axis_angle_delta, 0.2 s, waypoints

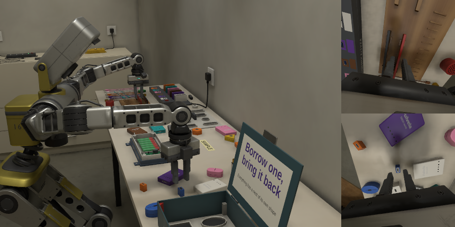R 529 -397 860, 0 0 -100, 86 51 0, 28. L 317 650 840, 0 0 -100, -97 -25 0, 20. Base. Camera 516 -1533 1430, -1 95 -30, 100 0 -3

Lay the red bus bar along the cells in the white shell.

right position: 0.0 0.0 0.0
left position: 0.1 0.0 0.0; rotation: 0.01 0.01 -1.00 0.5; gripper: 0.0
